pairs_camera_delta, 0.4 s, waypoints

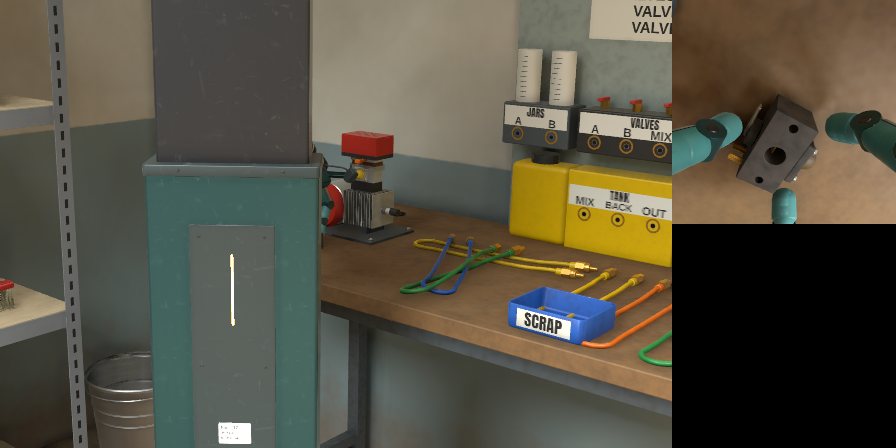R -61 17 1890, -1 97 24, -68 17 -71, 65, tips 0 -41 153, 35 20 153, -36 21 153. Base. Camera 505, 1 -97 -24

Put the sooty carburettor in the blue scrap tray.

position x=+0 y=+3 z=+1 rotation rx=+0.1 ry=+0.0 rz=+0.0 grip=-16 thumb thumb_x=+0 thumb_y=+4 thumb_z=-1 index index_x=-8 index_y=-5 index_z=+0 middle middle_x=+8 middle_y=-5 middle_z=+0 | base forward=+0 left=+0 turn_left=+0.0
